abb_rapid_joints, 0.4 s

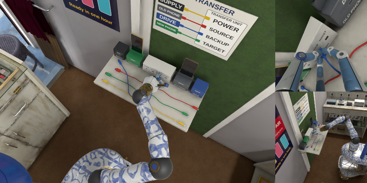R joints 58 54 92 109 71 -51 73, 678 5 45, 83 -2 -56, -56 0 -83, 6, tips 0 -5 142, 13 4 146, -13 3 146. Torso joints 338. Base. Camera 127 -157 1089, 37 19 -91, 48 -88 1
MoveAbsJ [58.2,53.5,91.6,108.9,71.4,-51.0,73.0], vmax, fine, tool0;
g_MoveTo 5.5;
Set_thumb [0.0,-4.6,142.4];
Set_index [13.3,3.7,145.6];
Set_middle [-13.4,3.3,145.5];
Set_torso [338.4];
Set_base [0.0,0.0,0.0];

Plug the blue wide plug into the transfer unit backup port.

MoveAbsJ [56.7,54.3,90.2,107.1,70.8,-50.6,72.6], vmax, fine, tool0;
g_MoveTo 0.0;
Set_thumb [0.0,-2.6,141.4];
Set_index [-10.7,-2.3,131.6];
Set_middle [10.6,-2.7,131.5];
Set_base [0.2,0.1,0.0];
